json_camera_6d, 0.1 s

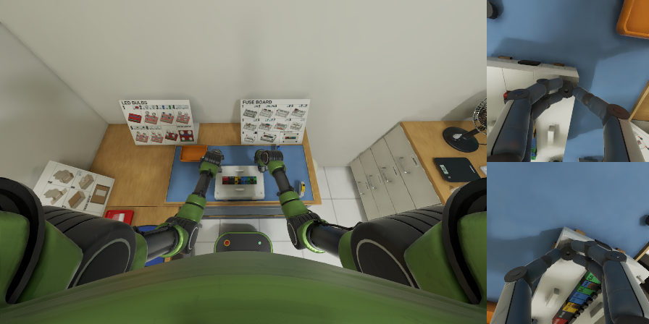R 98 29 1032, 0 46 89, 51 77 -39, 14, tips 0 -18 144, 12 13 145, -12 14 145. L -145 30 1031, 0 45 89, -5 -89 45, 13, tips 0 16 143, 12 -16 145, -12 -14 145. Base. Head 0 63. Camera 1027, 0 -45 -89
{"right": {"position": [0.098, 0.029, 1.032], "rotation": [0.859, -0.454, 0.237, 0.512, 0.766, -0.389], "gripper": 0.014, "thumb": [0.000, -0.018, 0.144], "index": [0.012, 0.013, 0.145], "middle": [-0.012, 0.014, 0.145]}, "left": {"position": [-0.145, 0.030, 1.031], "rotation": [-0.999, 0.044, -0.021, -0.048, -0.891, 0.451], "gripper": 0.013, "thumb": [0.000, 0.016, 0.143], "index": [0.012, -0.016, 0.145], "middle": [-0.012, -0.014, 0.145]}, "base": [0.000, 0.000, 0.000], "head": [0.001, 1.098]}

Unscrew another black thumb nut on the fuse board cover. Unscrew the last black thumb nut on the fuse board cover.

{"right": {"position": [0.099, 0.030, 1.030], "rotation": [0.645, -0.678, 0.351, 0.764, 0.575, -0.293], "gripper": 0.000, "thumb": [0.000, 0.004, 0.133], "index": [0.012, -0.005, 0.137], "middle": [-0.012, -0.002, 0.138]}, "left": {"position": [-0.145, 0.031, 1.029], "rotation": [-0.932, 0.324, -0.163, -0.363, -0.831, 0.422], "gripper": 0.000, "thumb": [0.000, -0.007, 0.132], "index": [0.012, 0.003, 0.137], "middle": [-0.012, 0.002, 0.138]}, "base": [0.000, 0.000, 0.000], "head": [0.002, 1.097]}
